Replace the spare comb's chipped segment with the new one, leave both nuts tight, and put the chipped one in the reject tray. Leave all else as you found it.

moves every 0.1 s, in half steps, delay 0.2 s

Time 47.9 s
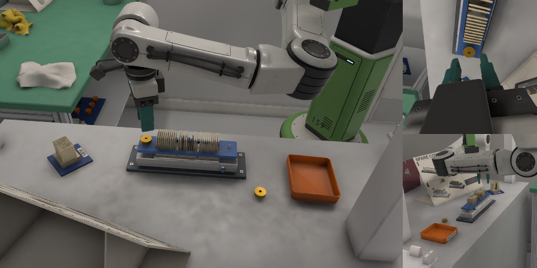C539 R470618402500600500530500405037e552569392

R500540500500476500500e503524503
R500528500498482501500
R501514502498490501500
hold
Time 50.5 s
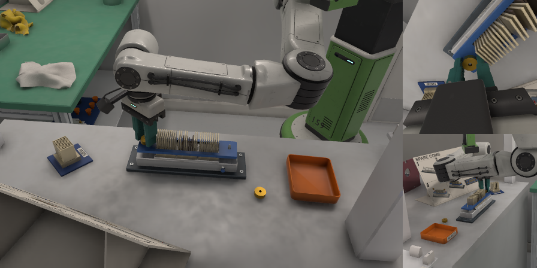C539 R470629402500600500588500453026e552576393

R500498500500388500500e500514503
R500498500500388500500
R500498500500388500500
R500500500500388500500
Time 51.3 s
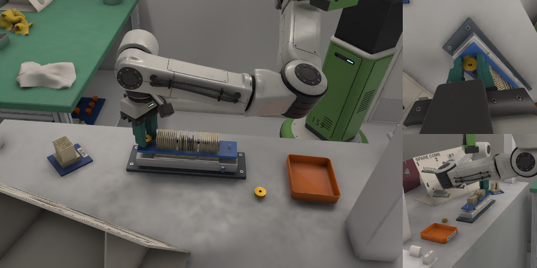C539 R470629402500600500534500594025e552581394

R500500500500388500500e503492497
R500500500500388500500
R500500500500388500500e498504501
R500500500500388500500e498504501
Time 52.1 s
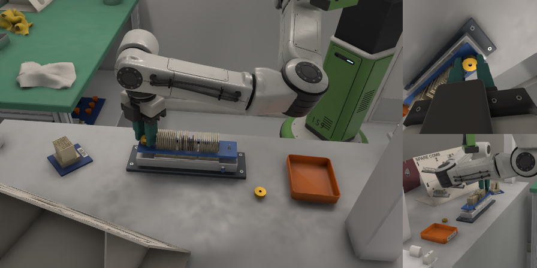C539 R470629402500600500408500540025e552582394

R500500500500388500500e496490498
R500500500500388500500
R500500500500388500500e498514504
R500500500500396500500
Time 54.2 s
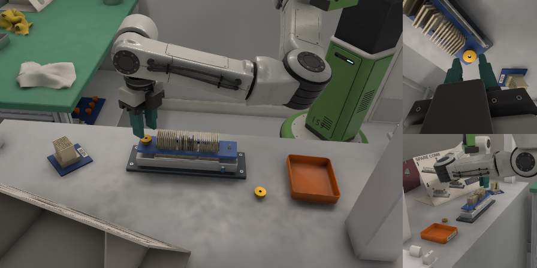C539 R470621402500600500428500430032e551575393

R500500500500622500500e503486497
R500498500500620500500
R501498502500620500500e503486497
R501500502502620499500
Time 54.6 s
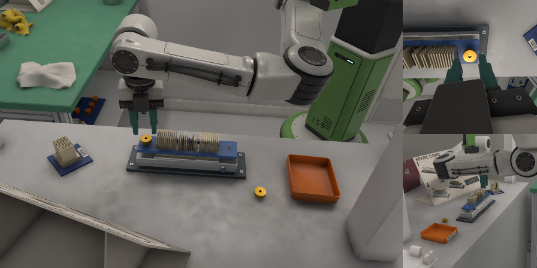C539 R470621402500600500400500510032e552572392

R500500500500622500500e503484497
R500500500500622500500
R500500500500620500500
R500500500500620500500
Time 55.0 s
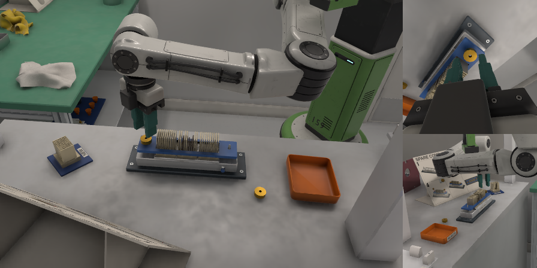C539 R470621402500600500444500583032e552569392

R500498500500620500500
R500498500500622500500
R500500500500622500500
R500500500500620500500
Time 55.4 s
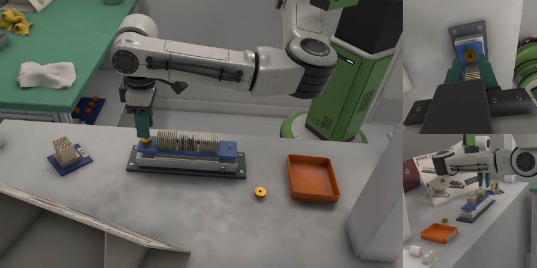C539 R470621402500600500537500593032e552569392

R500498500500620500500
R500498500500620500500
R501500502500622500500
R501500502500622500500
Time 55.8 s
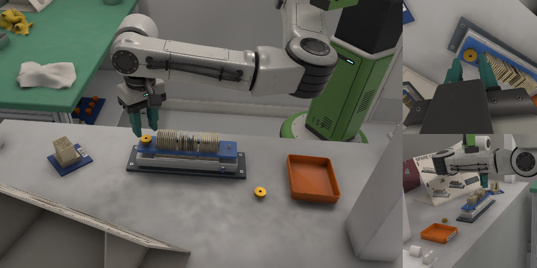C539 R470621402500600500595500531032e552569392

R500500500500620500500
R500498500500620500500
R500498500500622500500
R500502500500614500500
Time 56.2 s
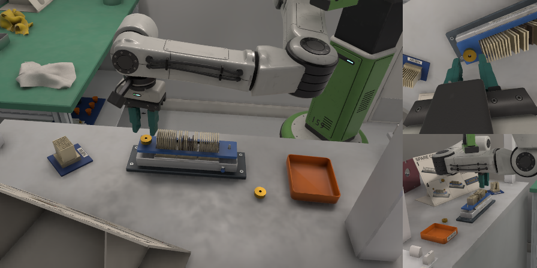C539 R470621402500600500585500447032e552569392

R500518500500572500500
R500534500500528500500e498510501
R501538502e501514502
R501530502e501512502
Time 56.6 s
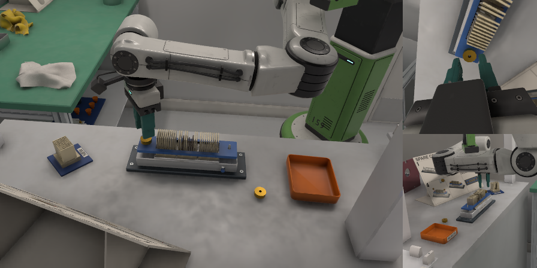C539 R470623402500600500546500411032e552570392

R501518502
hold
hold
hold
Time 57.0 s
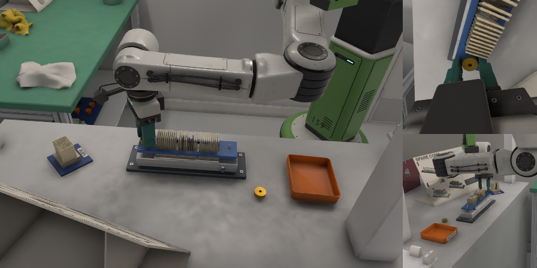C539 R470629402500600500545500411032e552571392

R500498500500500500468
hold
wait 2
R500500500
hold
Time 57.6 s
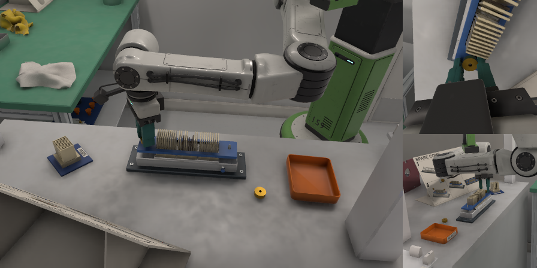C539 R470629402500600500545500411027e552571392

R500500500500476500500
R500500500500432500500
R500500500500400500500e501512502
R500500500500390500500
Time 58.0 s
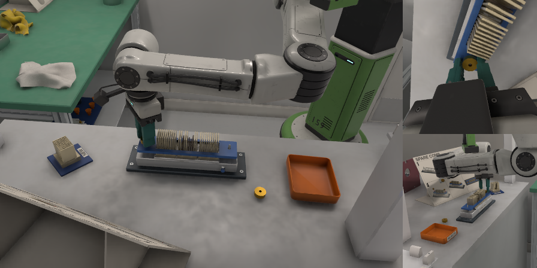C539 R470629402500600500563500423027e552573392

R500500500500390500500e501510502
R500500500500388500500
R500500500500388500500
R500500500500388500500e497512503
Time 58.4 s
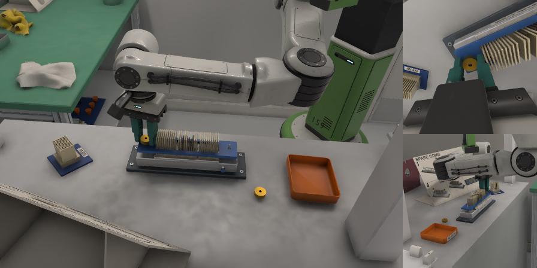C539 R470629402500600500600500491027e552575393

R500500500500388500500
R500500500500388500500
R500500500500390500500e498516504
R500500500500390500500
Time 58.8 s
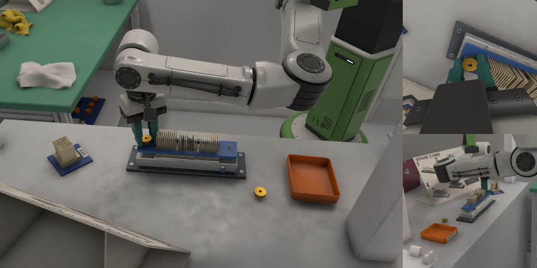C539 R470629402500600500575500566027e552578393

R500500500500388500500
R500500500500388500500e498516504
R500500500499388498500
R500500500499388498500e496492498
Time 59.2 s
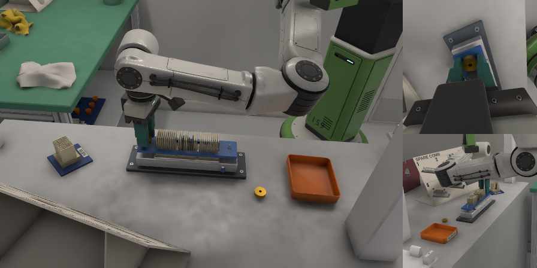C539 R470629402500600500505500600027e552582394

R500500500500388500500e500490497
R500500500500388500500
R500500500500388500500e498504501
R500500500500388500500e500490497
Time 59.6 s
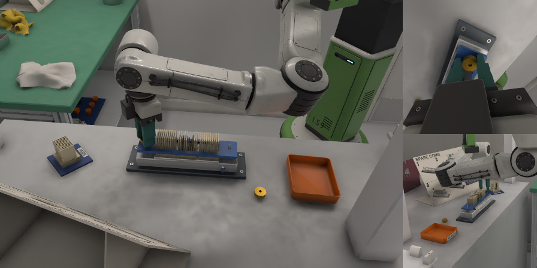C539 R470629402500600500431500572027e552582394

R500500500499388498500
R500500500499390498500e495512504
R500500500500390500500e500498500
R500500500500388500500e500490497
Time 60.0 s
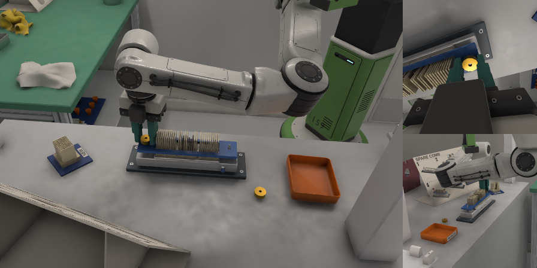C539 R470629402500600500400500501027e552583395

R500500500500388500500
R500500500500388500500e498514504
R500502500500412500500
R500502500500454500500
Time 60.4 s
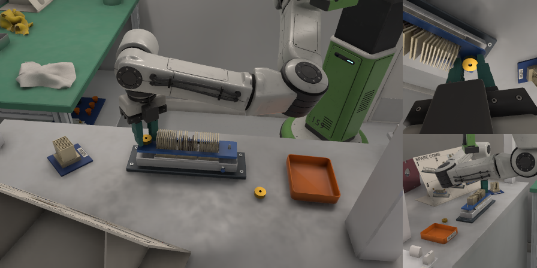C539 R470629402500600500430500428027e552583395

hold
hold
hold
R500502500500502500510
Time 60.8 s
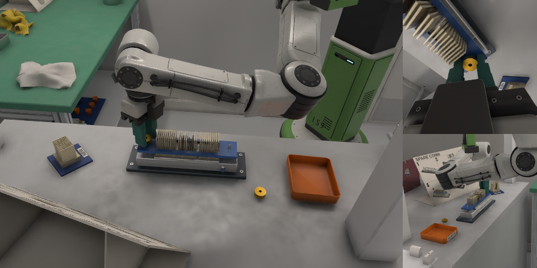C539 R470629402500600500446500416027e551584395

R500502500500502500506
hold
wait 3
R500488500
R500470500
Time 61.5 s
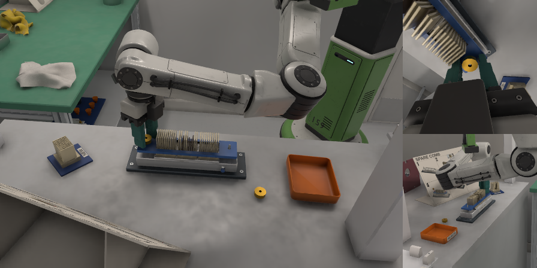C539 R470629402500600500446500416033e551584395

R500460500e496470493
R500464500e501456489
R500476500500526500500e502458490
R500488500500572500500e502468493
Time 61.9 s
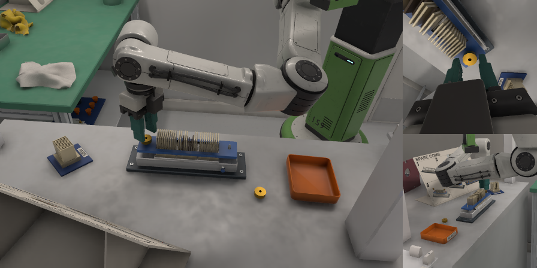C539 R470622402500600500444500417033e551578394

R500496500500606500500e502480496
R503498500500618500500
R500498500500620500500
R500500500500622500500e503484497
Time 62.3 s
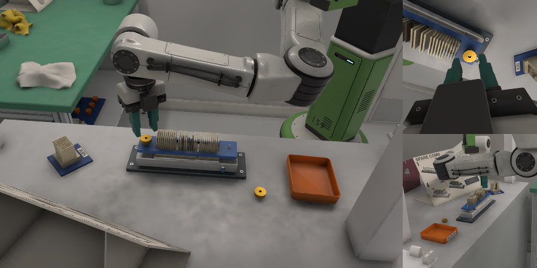C539 R470621402500600500406500466033e552574393

R498500501500622500500
R501500502500620500500
R500500500500620500500e499488498
R500498500500622500500
